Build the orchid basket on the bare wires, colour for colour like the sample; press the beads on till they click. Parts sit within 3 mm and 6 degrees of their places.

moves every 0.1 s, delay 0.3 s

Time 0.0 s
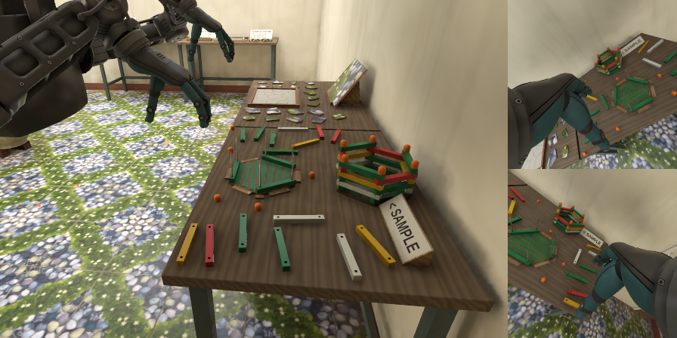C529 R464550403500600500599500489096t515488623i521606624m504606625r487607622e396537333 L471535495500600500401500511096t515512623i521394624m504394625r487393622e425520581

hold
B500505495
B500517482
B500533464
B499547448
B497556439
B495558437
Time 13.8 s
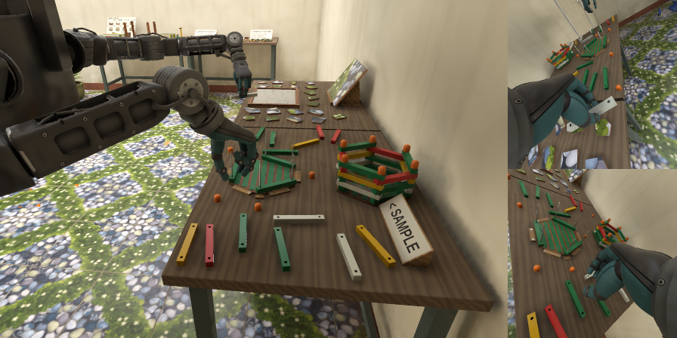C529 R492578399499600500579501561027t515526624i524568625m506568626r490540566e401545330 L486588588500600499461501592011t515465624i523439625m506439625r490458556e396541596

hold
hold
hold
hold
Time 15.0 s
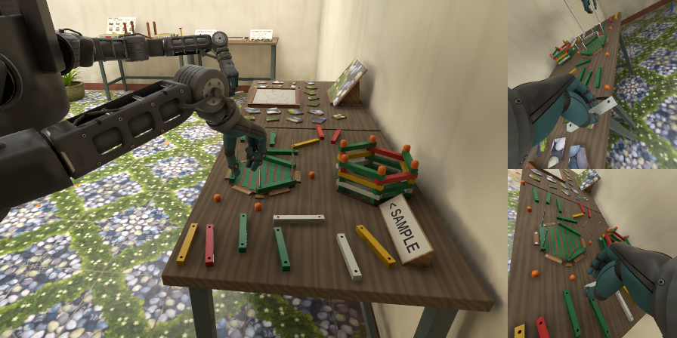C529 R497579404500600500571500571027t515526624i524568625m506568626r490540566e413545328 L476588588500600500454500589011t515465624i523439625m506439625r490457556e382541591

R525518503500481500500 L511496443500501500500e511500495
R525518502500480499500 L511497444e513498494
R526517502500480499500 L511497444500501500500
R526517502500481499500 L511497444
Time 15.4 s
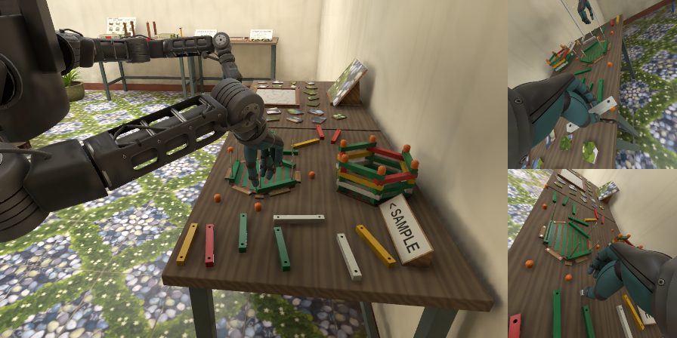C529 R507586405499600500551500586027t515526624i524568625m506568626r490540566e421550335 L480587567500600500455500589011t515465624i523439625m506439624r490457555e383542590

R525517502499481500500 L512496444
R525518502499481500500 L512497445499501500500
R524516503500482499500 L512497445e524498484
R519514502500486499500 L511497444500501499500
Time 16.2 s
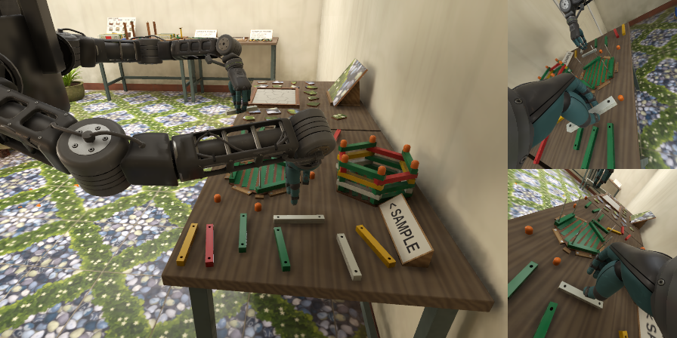C529 R526600408500600501503499600027t515526624i524568625m506568626r490540566e441552364 L490584522500600500457500590011t515465624i523439625m506439624r490457555e399542581

L511497444500501500500e526496470
L512498446e525496468
L511499450500501499500e523498468
L508502461e516500475
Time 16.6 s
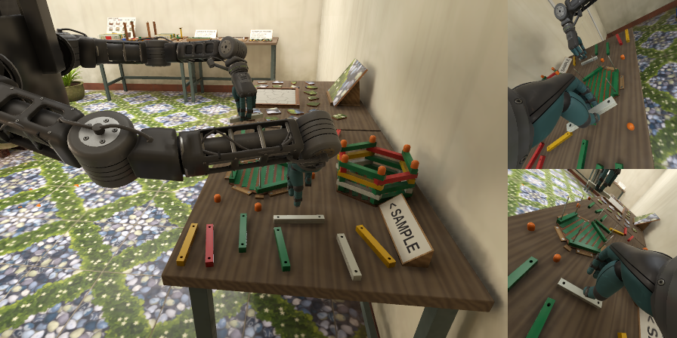C529 R527600407500600500500500600027t515526624i524568625m506568626r490540566e443551368 L494583499500600500458500591011t515465624i523439625m506439625r490457555e410543571

R500500500 L505506474e511501482
L502505487
L501502496
hold
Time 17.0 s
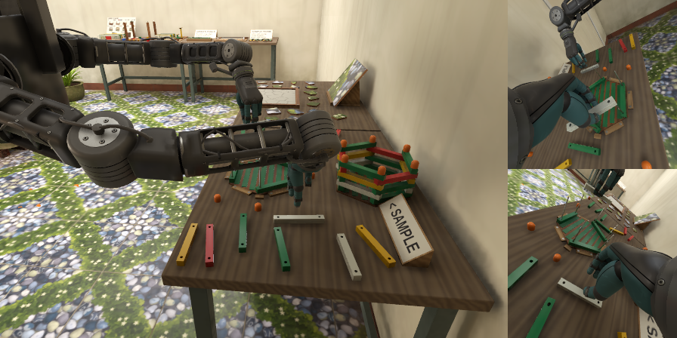C529 R527600407500600500500500600027t515526624i524568625m506568626r490540566e443551368 L498583482500600500460500591011t515465624i523439625m506439625r490457555e419541558

hold
hold
R498512495 L499504500498501501500
R496524491 L499507501497501501500
R496529491 L499508501
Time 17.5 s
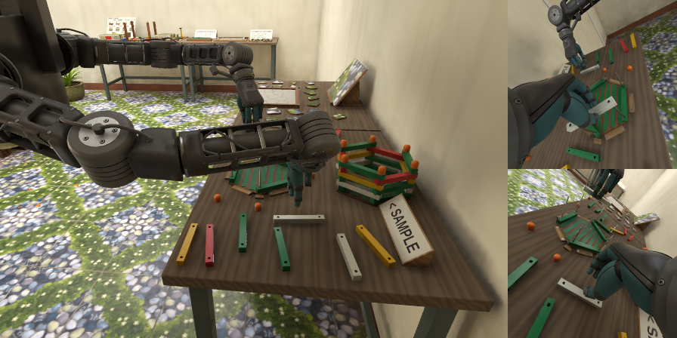C529 R527600407500600500501500600027t515526624i524568625m506568626r490540566e443551368 L498584478500600500459500591011t515465624i523439625m506439625r490457555e420542556

R498524495 L499505500
R500517499 L500506500
R500511499 L501510500
L500518500
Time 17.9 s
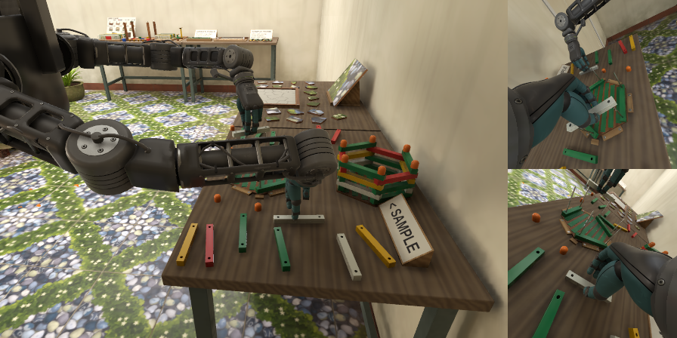C529 R525609404500600500501500600027t515526624i524568625m506568626r490540566e442554368 L498587478499600497460502592011t515465624i523439625m506439625r490457555e420544556

L499524499
R500500500 L500527500
L501528500
L500528500
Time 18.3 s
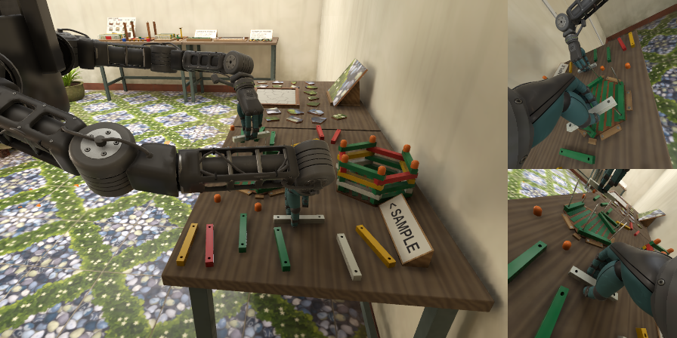C529 R525613404500600500500500600027t515526624i524568625m506568626r490540566e442556369 L498592478499600498460502592011t515465624i523439625m506439625r490457555e419546556

L500528500
L500520500
L500512500e500502499
L500504500
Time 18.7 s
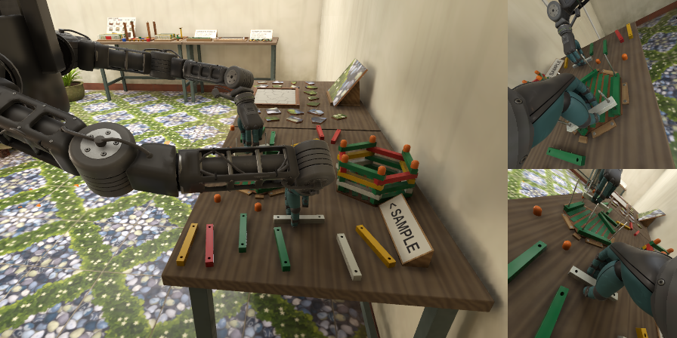C529 R525613404500600500501500600027t515526624i524568625m506568626r490540566e442556369 L498603478499600498460502592011t515465624i523439625m506439625r490457555e419551555

hold
hold
L500500500
hold
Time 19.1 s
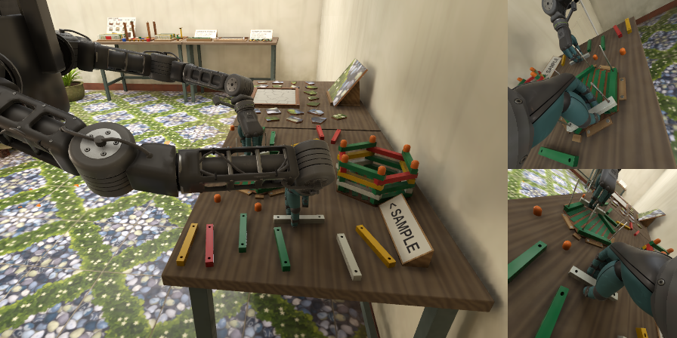C529 R525613404500600500501500600027t515526624i524568625m506568626r490540566e442556369 L498608478499600498460502592011t515465624i523439625m506439625r490457555e418553554

Rt500506500i500496501m500494500 Lt500492498i500504499m500504499
Lt499500500i500501500m500501500
Ri500495500m500494500 Lt500502500i500498500m500498500
Rt500505500i500493500m500494500 Lt500504500i500496500m500496500
Rt500504500i500493500m500494500 Lt500507500i500493500m500493500r500501502
Rt499500500i500494500m500499500 Lt500507500m500494500r500501505
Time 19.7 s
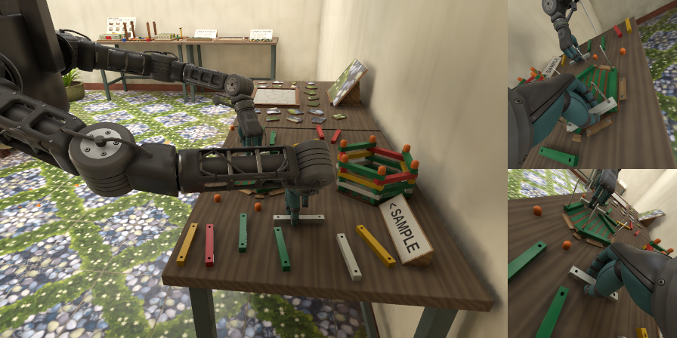C529 R525613404500600500501500600020t515530625i524565626m506563626r490540566e442556369 L498608478499600498460502592012t515466624i524439625m506439625r490457555e418553554

Rt500502499i500498499m500498499 Li500497500m500497500r500501506
Rt501510497i499496498m500496497r500500499 Lr500501505
Rt502517495i499494498m500492497r500500497 Lr500501505
Rt502520493i498492497m500491496 Lr500501504
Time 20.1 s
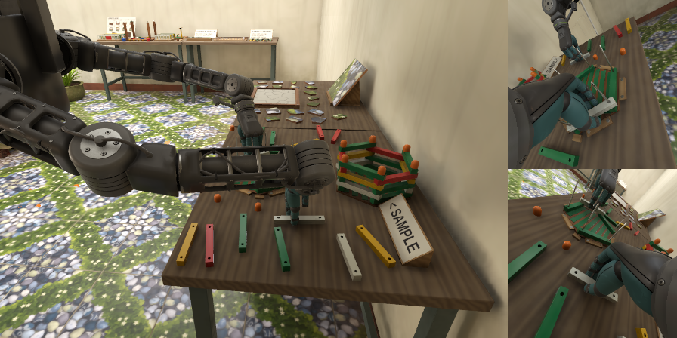C529 R525613404500600500501500600013t515531625i524559626m506560626r490540566e442556369 L498608478499600498460502592026t515473624i524432625m506432625r490458559e418553554

R500492501t502519494r500500497 L500491500r500501503
R498477503500501500500i498491497m499491496r500500497 L500475500r500501502
R494464510500504499500e493493476 L501458500
R486460519500509500500r500500497e487495467 L501447500
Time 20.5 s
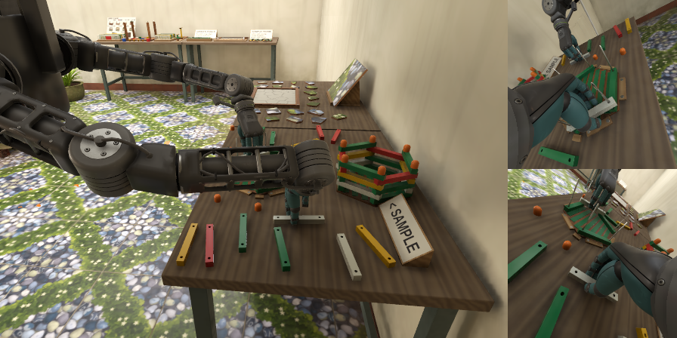C529 R525613404500600500501500600011t515533624i524559626m507559626r490540564e442556369 L498608478499600498460502592027t515474624i524432625m506432625r490459565e418553554

R478462528500512500500e484497466 L501448503500499501500
R473465533500514500500r500501497 L501455509500497501500
R472467536501515500500 L503472519500492500500
R472469537501516500500 L507493531501486500500
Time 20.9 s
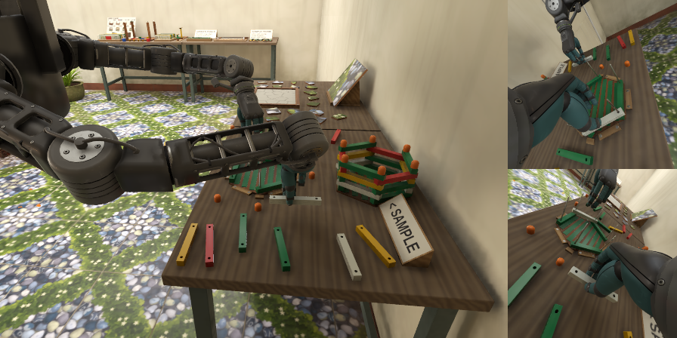C529 R522599409500600499509500600011t515533624i524559626m506559626r490540560e439554360 L498591478500600498460502592027t515474624i524432625m506432625r490460566e419547556

R470473538501516500500t501517494r500501498 L509509541501482500500e487497522
R468480541501517500500 L509516544500481500500e485498523
R468489542501518501500 L510517544500481500500e484501521
R469496541501518501500r500501499 L510517543500481500500
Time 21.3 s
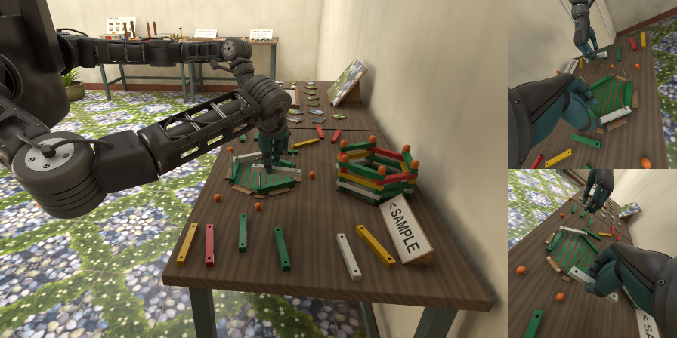C529 R512587421501600499527501596011t515533624i524559626m506559626r490541558e434553350 L500581485500600498450502587027t515474624i524432625m506432625r490460566e418542560

R473502534501515501500 L510517543501480500500
R480506525501511500500 L510517543501480500500
R488506515500507500500 L510517543501481500500
R495503507 L510517543501481500500
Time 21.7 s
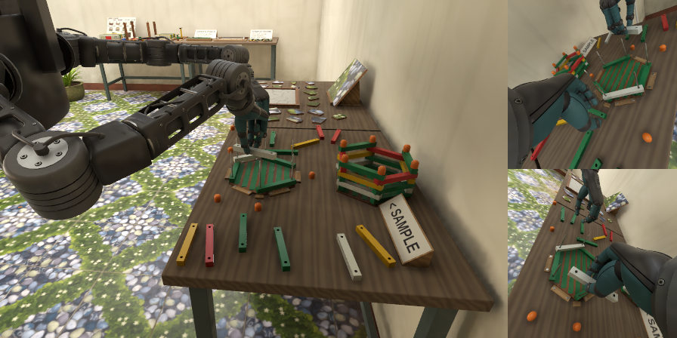C529 R498582439500600500552500586011t515533624i524559626m506559626r490542556e433552348 L504589505500600498427501568027t515474624i524432625m506432625r490460566e411542569

L510516543501481500500e491501509
L510516542500481500500e492499508
L509513536500484500500
L506510527501488500500
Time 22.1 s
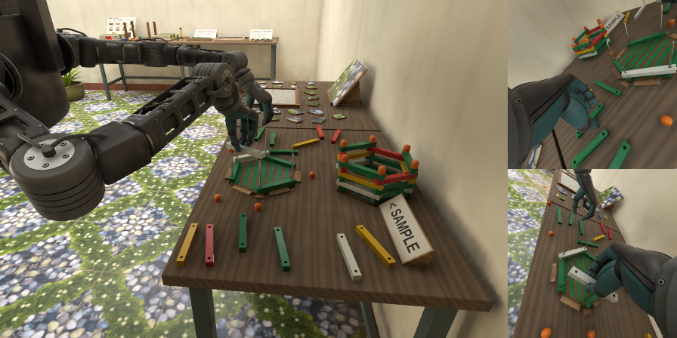C529 R493584445500600500559500581011t515533624i524559626m506559626r490543556e433553350 L508595523500600499411500546027t515474624i524432625m506432625r490460566e406543574

L504506515501493500500
L502504507
L500501502500499500500
hold
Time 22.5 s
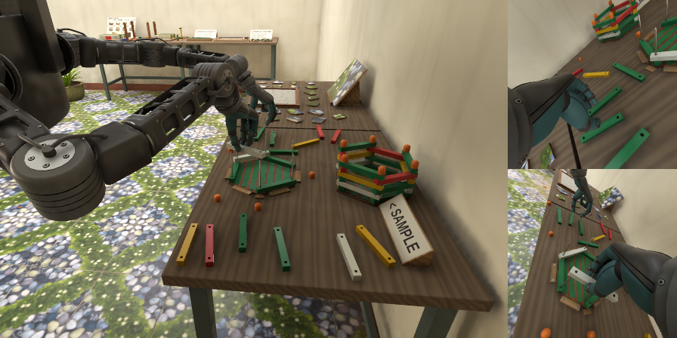C529 R493584445500600500559500581011t515533624i524559626m506559626r490543556e433553350 L511600536500600500404500527027t515474624i524432625m506432625r490460566e404544576

hold
R499503499501500500500 L501500499
R499506499
R499507499501500500500
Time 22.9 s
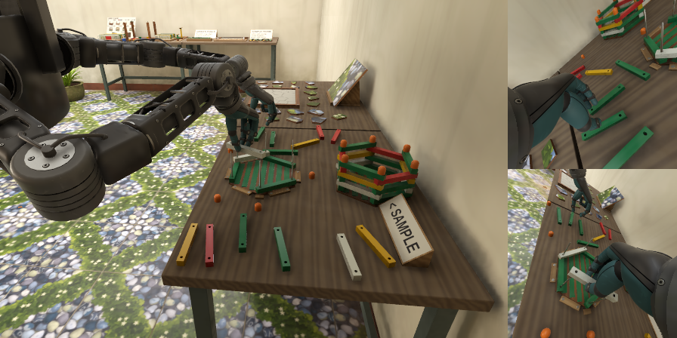C529 R493584445500600500559500581011t515533624i524559626m506559626r490543556e433553350 L511601537500600500403500525027t515474624i524432625m506432625r490460566e404544576

R499506500
R500507500
R500510500
R500517499
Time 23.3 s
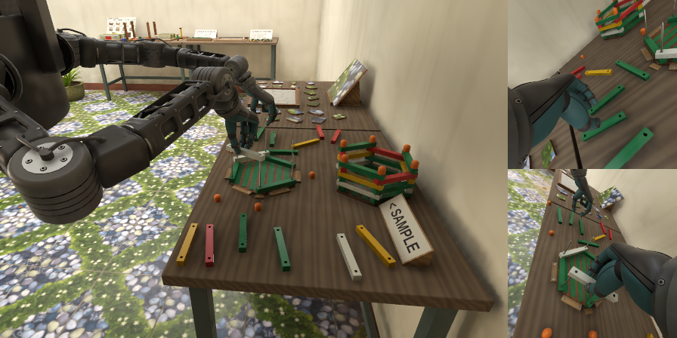C529 R493586445500600501559499581011t515533624i524559626m506559626r490543556e432554349 L511601537500600500403500525027t515474624i524432625m506432625r490460566e404544576

R500524499
R500528500e496506498
R500529500
R500528500
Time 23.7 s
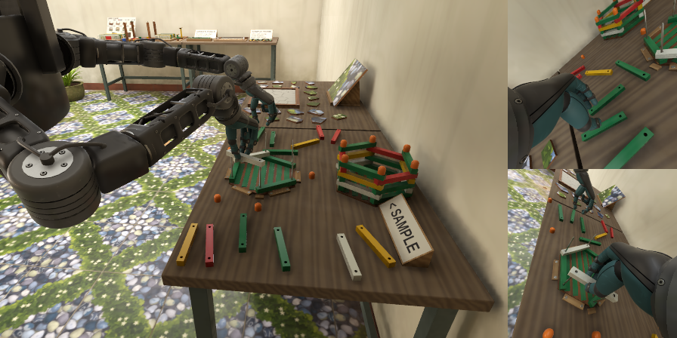C529 R493591445500600501559499581011t515533624i524559626m506559626r490543556e431556349 L511601537500600500403500525027t515474624i524432625m506432625r490460566e404544576

R500528499
R500520500
R500512500
R500504500 L500500500
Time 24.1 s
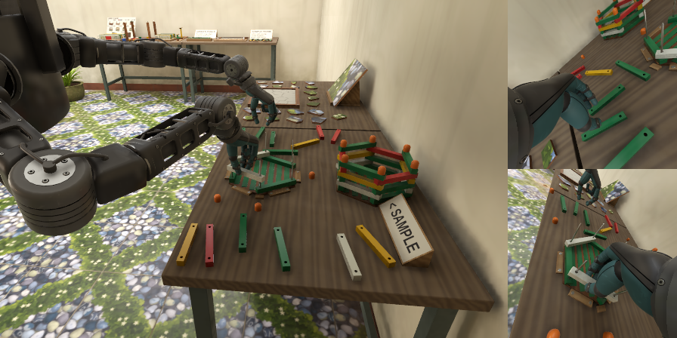C529 R493603445500600501559499581011t515533624i524559626m506559626r490543556e430559349 L511601537500600500403500525027t515474624i524432625m506432625r490460566e404544576

R500501500
hold
hold
R500500500t501509497i499495498m500495498
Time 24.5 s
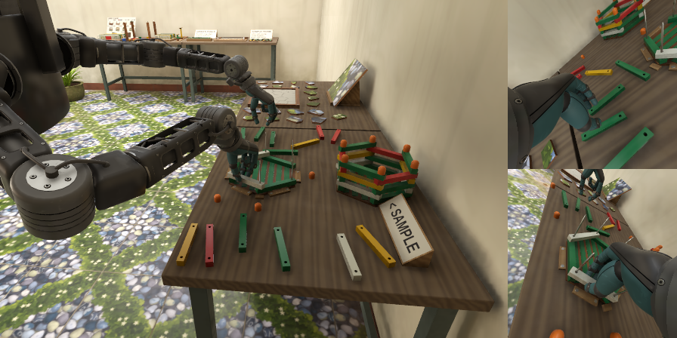C529 R493607445500600501559499581011t515533624i524559626m506559626r490543556e429561349 L511601537500600500403500525027t515474624i524432625m506432625r490460566e404544576

Rt499500500i500499500m500499500
Rt500498500i500502500m500502500
Rt500496500i500505500m500505500
Rt500493500i500510500m500510500r500499502
Rt500493500i500508500m500508500r500499505
Rt500497500i500504500m500504500r500499506
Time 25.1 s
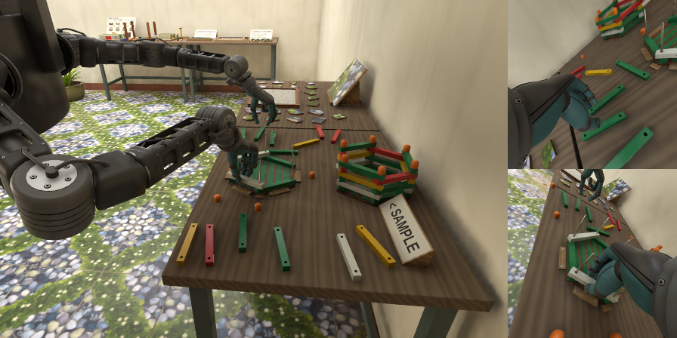C529 R493607445500600501559499581013t515531625i524560626m506560626r490543556e429561349 L511601537500600500403500525027t515474624i524432625m506432625r490460566e404544576

Rr500499505
Rr500499505
Rr500499504
R500491500
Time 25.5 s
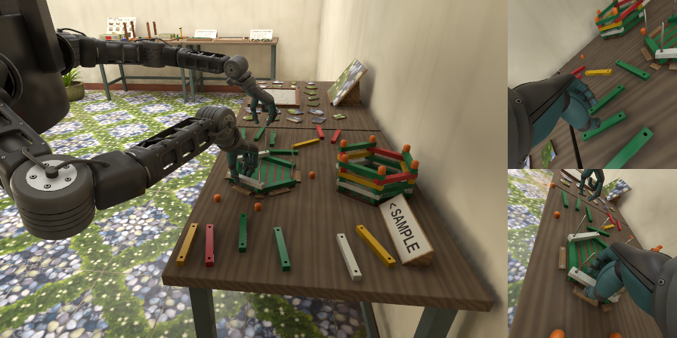C529 R493607445500600501559499581029t515525625i524569626m506569626r490542560e429561349 L511601537500600500403500525027t515474624i524432625m506432625r490460566e404544576

R500475500
R501457500r500500501
R501446500
R504448496500502500500
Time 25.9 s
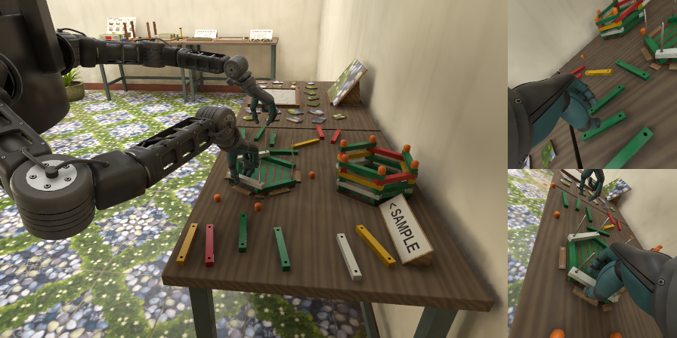C529 R493606445500600501559499581027t515526624i524568626m506568626r490540565e429561349 L511601537500600500403500525027t515474624i524432625m506432625r490460566e404544576

R510458489500505500500
R519475477500509500500
R530492465500513500500e496490490
R537505457500516500500
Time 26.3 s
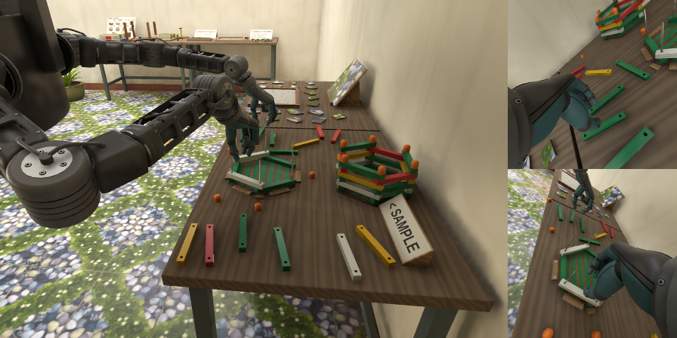C529 R494587444501600501559499580027t515526624i524568626m506568626r490540566e432554349 L511601537500600500403500525027t515474624i524432625m506432625r490460566e404544576

R539510456499517500500
R538513457500517500500
R538514457500516500500
R538515456500516500500
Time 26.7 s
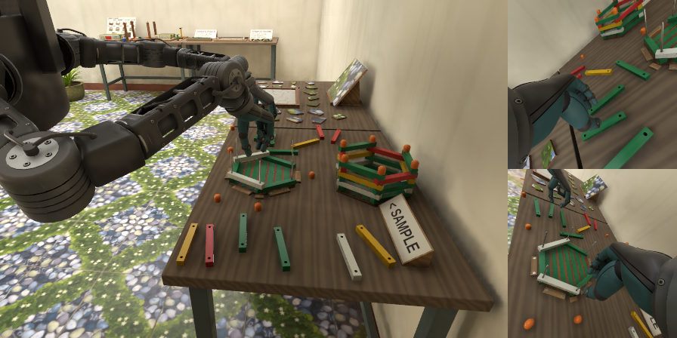C529 R504582432501600501572499570027t515526624i524568626m506568626r490540566e431551345 L511601537500600500403500525027t515474624i524432625m506432625r490460566e404544576

R539514457499517500500
R539514457499517500500
R538514458499517499500
R537514457500517499500e506498508
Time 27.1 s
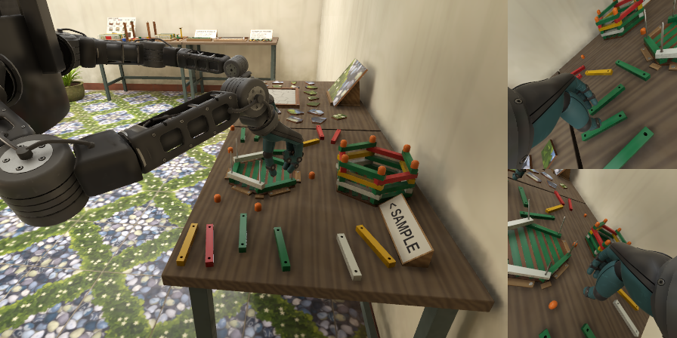C529 R520587414500600501586499552027t515526624i524568626m506568626r490540566e430551344 L511601537500600500403500525027t515474624i524432625m506432625r490460566e404544576

R538514457500517499500
R538513457500516500500
R537514459499516500500
R531512465499514499500
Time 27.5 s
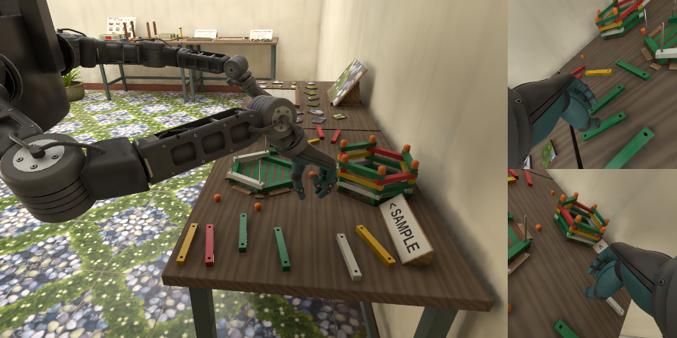C529 R535593397500600500596500530027t515526624i524568626m506568626r490540566e432552348 L511601537500600500403500525027t515474624i524432625m506432625r490460566e404544576

R523509474499510499500
R515505484499506499500
R507502493
R502501498500501500500
